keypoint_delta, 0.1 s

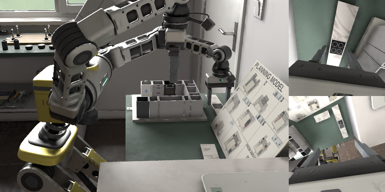R 82 318 915, 0 100 0, -12 0 -99, 110. L 310 615 1367, 0 100 0, -100 0 -8, 64. Base. Camera 648, 0 40 92, 100 0 0

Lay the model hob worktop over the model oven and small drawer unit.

R500500500 L500511500500500500500500500
